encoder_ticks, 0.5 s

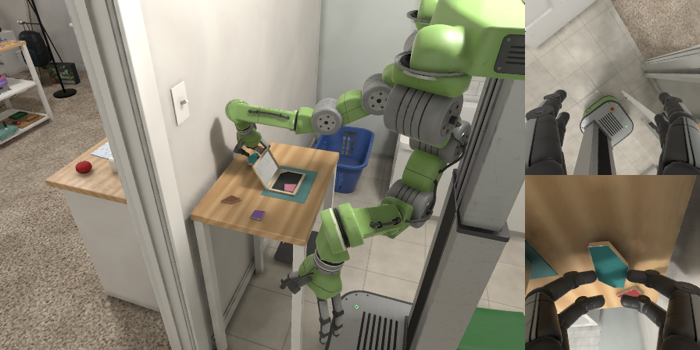R joints -6 40 8 48 21 -127 58, 624 -235 871, -7 -40 -91, 99 -17 0, 36, tips 18 -26 131, 18 25 131, -18 18 129, -18 -18 129. L joints 64 -50 66 102 134 143 -153, 237 422 926, 20 3 -98, 79 -60 14, 126, tips 18 74 147, 18 -74 147, -18 -74 147, -18 74 147. Torso joints 738. Base. Camera 130 934 1644, 31 -76 -57, -94 -35 -3
1975,2499,2139,2594,2292,604,2706,36,18,-26,131,18,25,131,-18,18,129,-18,-18,129,2778,1482,2797,3203,3572,3677,309,126,18,74,147,18,-74,147,-18,-74,147,-18,74,147,738,0,0,2048

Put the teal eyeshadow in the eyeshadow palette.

1962,2492,2203,2608,2357,495,2744,21,18,-22,129,18,18,129,-18,19,128,-18,-19,130,2779,1481,2797,3204,3573,3677,308,126,18,74,147,18,-74,147,-18,-74,147,-18,74,147,738,0,0,2048
